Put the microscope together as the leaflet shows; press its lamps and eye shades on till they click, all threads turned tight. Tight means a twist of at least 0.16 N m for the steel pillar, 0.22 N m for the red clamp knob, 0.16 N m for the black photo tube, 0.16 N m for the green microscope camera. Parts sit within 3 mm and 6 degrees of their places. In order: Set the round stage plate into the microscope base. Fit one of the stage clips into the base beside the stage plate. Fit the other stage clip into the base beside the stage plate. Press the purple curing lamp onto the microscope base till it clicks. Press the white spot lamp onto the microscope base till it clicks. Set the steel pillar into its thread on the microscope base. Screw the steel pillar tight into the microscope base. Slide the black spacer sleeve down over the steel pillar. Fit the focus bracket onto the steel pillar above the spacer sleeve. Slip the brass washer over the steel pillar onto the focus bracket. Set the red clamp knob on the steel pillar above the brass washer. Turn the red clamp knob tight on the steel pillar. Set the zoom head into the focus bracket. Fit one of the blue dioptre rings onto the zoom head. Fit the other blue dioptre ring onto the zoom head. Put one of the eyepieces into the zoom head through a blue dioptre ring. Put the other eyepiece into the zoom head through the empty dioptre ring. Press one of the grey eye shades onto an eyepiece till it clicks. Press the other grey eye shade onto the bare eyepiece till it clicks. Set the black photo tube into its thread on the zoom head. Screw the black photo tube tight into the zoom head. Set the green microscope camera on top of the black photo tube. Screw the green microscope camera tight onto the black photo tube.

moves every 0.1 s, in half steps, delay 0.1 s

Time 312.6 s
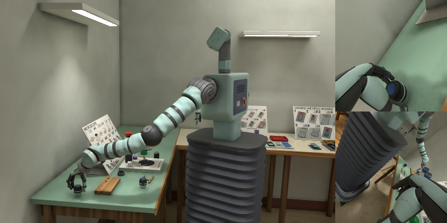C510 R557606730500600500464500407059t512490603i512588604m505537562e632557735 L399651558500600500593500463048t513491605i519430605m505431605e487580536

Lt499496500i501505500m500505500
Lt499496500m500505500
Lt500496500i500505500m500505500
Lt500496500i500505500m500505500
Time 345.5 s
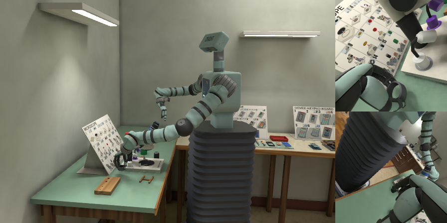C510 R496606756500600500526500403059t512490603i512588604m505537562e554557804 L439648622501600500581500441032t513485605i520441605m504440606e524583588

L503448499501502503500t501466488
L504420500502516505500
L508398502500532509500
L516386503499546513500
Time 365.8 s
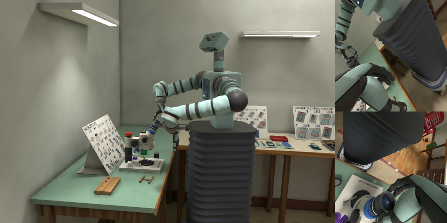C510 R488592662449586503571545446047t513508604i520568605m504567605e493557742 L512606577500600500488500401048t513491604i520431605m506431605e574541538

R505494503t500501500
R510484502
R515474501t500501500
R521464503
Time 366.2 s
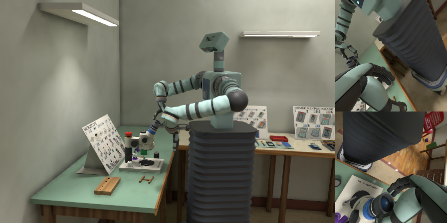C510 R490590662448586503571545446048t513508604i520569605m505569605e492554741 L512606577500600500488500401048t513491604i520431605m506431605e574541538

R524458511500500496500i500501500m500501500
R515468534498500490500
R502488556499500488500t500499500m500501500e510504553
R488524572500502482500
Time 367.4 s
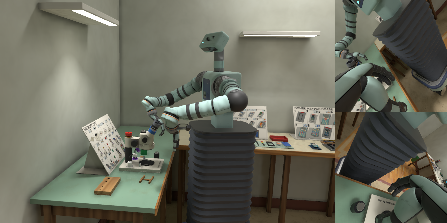C510 R486622687490599501581509442050t513508604i520570605m505570605e507575759 L512606577500600500488500401048t513491604i520431605m506431605e574541538

R497572505499502488500
R499556502499502493500
R501540503500502496500
R503520504
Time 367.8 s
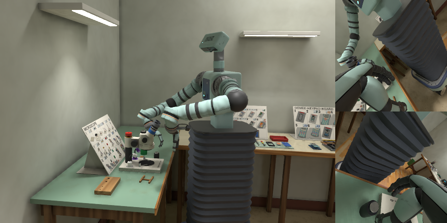C510 R486637688500600500581500441050t513508604i520570605m505570605e510581754 L512606577500600500488500401048t513491604i520431605m506431605e574541538

R501504503500500500500
hold
R502496501
R502500501
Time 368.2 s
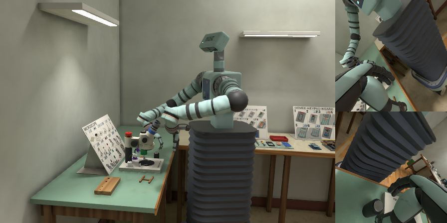C510 R486639688500600500581500441050t513508604i520570605m505570605e510581754 L512606577500600500488500401048t513491604i520431605m506431605e574541538

R502516501
R503530499
R504536502
R504536502
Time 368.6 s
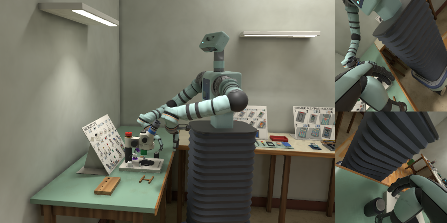C510 R486644687500600500581500441050t513508604i520570605m505570605e512584751 L512606577500600500488500401048t513491604i520431605m506431605e574541538

R501532503499500502500
R501526503
R502514501
hold
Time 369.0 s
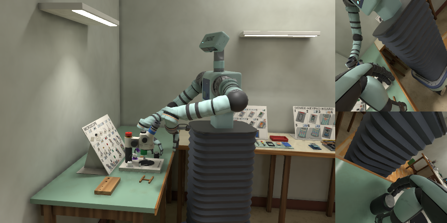C510 R486651688500600500581500441050t513508604i520570605m505570605e513586749 L512606577500600500488500401048t513491604i520431605m506431605e574541538

hold
Rt500504500i500497500m500497500
Rt500506500i500495500m500495500
Ri500495500
Rt500505500i500495500m500495500
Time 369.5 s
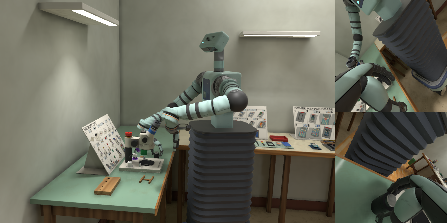C510 R486651687500600500581500441043t513512604i520567605m505567605e513586749 L512606577500600500488500401048t513491604i520431605m506431605e574541538

Rt500504500i500495500m500495500
Rt500504500m500495500
Rt500504500i500496500m500495500
Rt500504500i500496500m500495500
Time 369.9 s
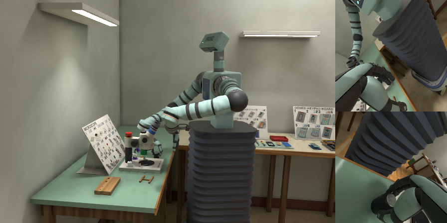C510 R486651687500600500581500441033t513516604i520561605m505561605e513586749 L512606577500600500488500401048t513491604i520431605m506431605e574541538

Rt500504500i500496500m500495500
Ri499499500m500498499
R501498503t501515497i499495499m500495498
Rt502524493i498490498m500490496
Rt503526491i499488497m500488496
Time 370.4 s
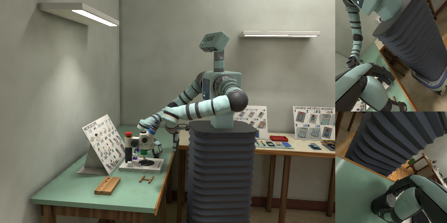C510 R486651688500600500581500441027t513519604i520560605m505558605e513586749 L512606577500600500488500401048t513491604i520431605m506431605e574541538

Rt503527491i499486496m500486495
R504494502t502526491i498485496
R504480502m499486495
R501464503
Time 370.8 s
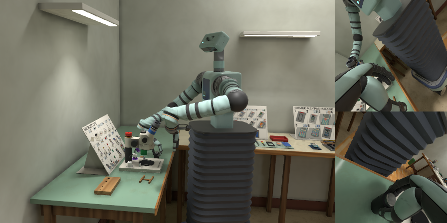C510 R486649688500600500581500441026t513520604i520559605m505558605e513585750 L512606577500600500488500401048t513491604i520431605m506431605e574541538

R501460503
R502464501
R502478501
R501490503
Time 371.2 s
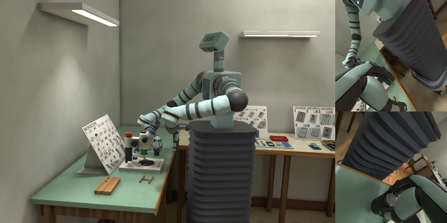C510 R486643688500600500581500441026t513520604i520559605m505558605e511583752 L512606577500600500488500401048t513491604i520431605m506431605e574541538

R501496503
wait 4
R501498503
hold
hold
R503474504
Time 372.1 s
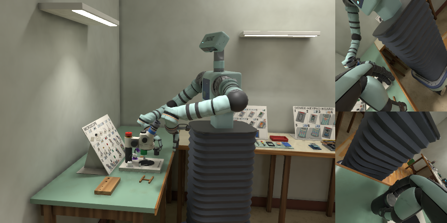C510 R486643688500600500581500441026t513520604i520559605m505558605e511583752 L512606577500600500488500401048t513491604i520431605m506431605e574541538

R501448503
R497424501500502500500
R493404501500504500500
R480396500500506500500
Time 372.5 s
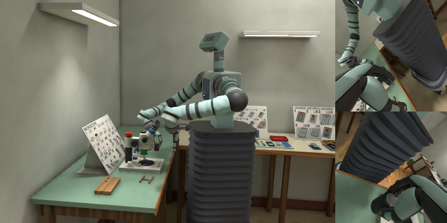C510 R485630688499600500580501440026t513520604i520559605m505558605e507575757 L512606577500600500488500401048t513491604i520431605m506431605e574541538

R466394497501508498500
R453398491499510497500
R444404483498512499500e463448476
R441412470500512500500
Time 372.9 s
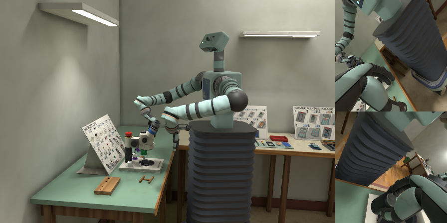C510 R476608686500600500576500435026t513520604i520559605m505558605e499563756 L512606577500600500488500401048t513491604i520431605m506431605e574541538

R442420455500510500500
R454432434500510500500
R470446418500510500500
R493462415499508502500
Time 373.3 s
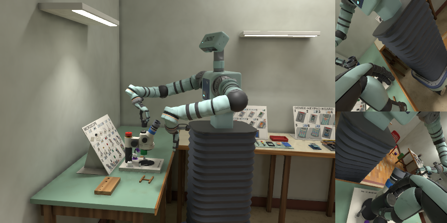C510 R465592674501600501570500429026t513520604i520559605m505558605e492552741 L512606577500600500488500401048t513491604i520431605m506431605e574541538

R510478421499508502500
R518494438499506502500
R519508458
R513518482499502502500
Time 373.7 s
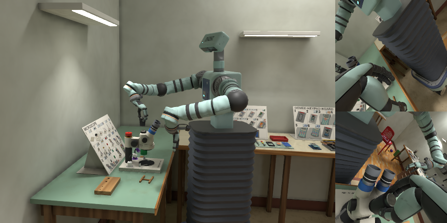C510 R466589657500600501567500426026t513520604i520559605m505558605e491551731 L512606577500600500488500401048t513491604i520431605m506431605e574541538

R505522498
R504512502
hold
hold
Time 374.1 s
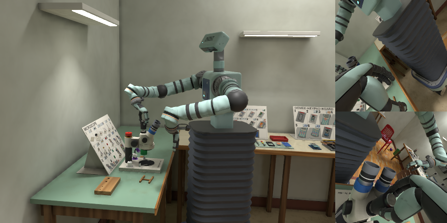C510 R467593656500600501566501425026t513520604i520559605m505558605e491553730 L512606577500600500488500401048t513491604i520431605m506431605e574541538

hold
L498500508503494499500
R501498503 L485506522511482496500e498534504
L470512541519466491500e491560509
L455518558529450485500e490584517
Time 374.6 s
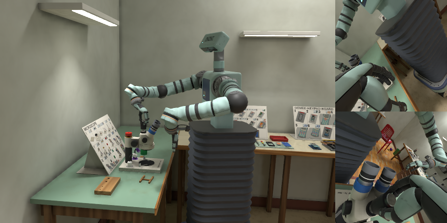C510 R467593656500600501566501425026t513520604i520559605m505558605e491553730 L510607581502600506498506400048t513491604i520431605m506431605e573548539

L443520575541438477500e491604529
L432516588552428469500e490618544
L425512593563424459500e489626561
L424508592572426450500e490624577
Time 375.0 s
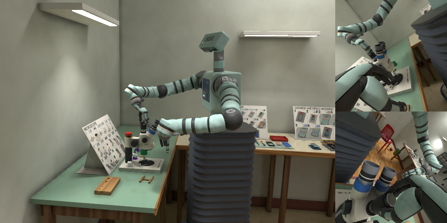C510 R467593656500600501566501425026t513520604i520559605m505558605e491553730 L496611598511590543548532419048t513491604i520431605m506431605e570572548

L425502589576430445500e492616589
L430498578577438443500e493602594
L439500564571450447500e494584592
L451500552563462455500e496564584
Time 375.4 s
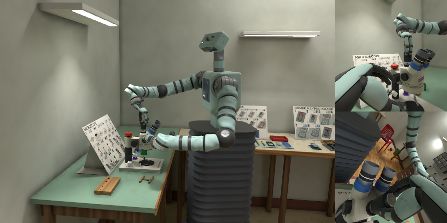C510 R467593656500600501566501425026t513520604i520559605m505558605e491554730 L478611619508540592594529480048t513491604i520431605m506431605e568594567

L466500539550472464500e497544567
L480500524533482478500e499526544
L492498512513492491500e499512522
hold
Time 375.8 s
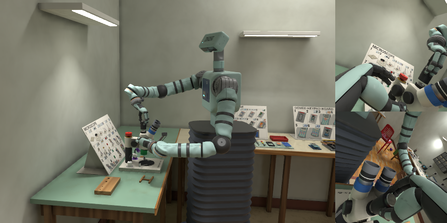C510 R467593656500600501566501425026t513520604i520559605m505558605e491553730 L473610625500514599599514498048t513491604i520431605m506431605e568600577

hold
hold
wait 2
L502496505
hold
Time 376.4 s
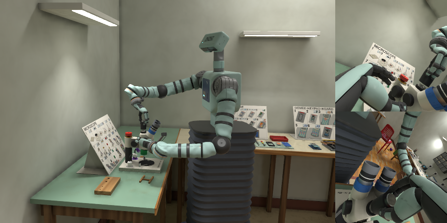C510 R467593656500600501566501425026t513520604i520559605m505558605e491553730 L472610625499514599599513499048t513491604i520431605m506431605e568601578

hold
Lt500501500i500499500m500499500
Lt500506500i500493500m500493500
Rt501526491i499486496m500488496 Lt500512500i500488500m500488500
Lt500516500i500484500m500484500
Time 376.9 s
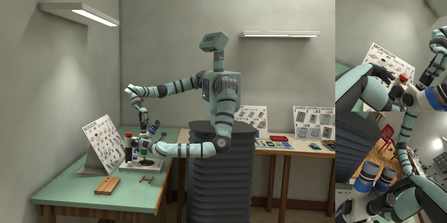C510 R467593656500600501566501425026t512520604i520559605m505558605e491553730 L472610625499514599599513499059t512496605i520424605m506424605e568601578

Lt500514499i500487500m500486500
hold
Li500497499
hold
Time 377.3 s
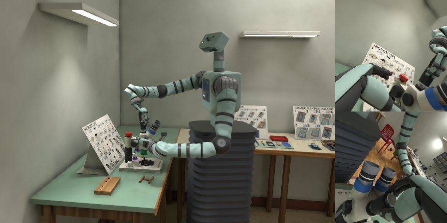C510 R467593656500600501566501425026t511520604i521559605m505558606e491553730 L472610625499514599599513499080t512510603i520413605m506411605e568601578

Li500498499
hold
Rt505526491m500486495
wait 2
L502500523
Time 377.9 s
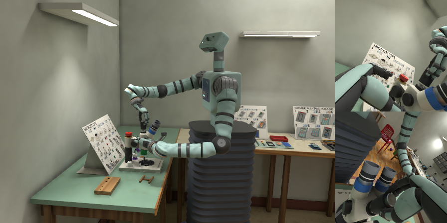C510 R467593656500600501566501425026t512520604i521559605m506558605e491553730 L472611626499514599599513499080t512510603i520414605m506411605e568601578

L503502546
L502504556
L501504560502498501500
L501504554
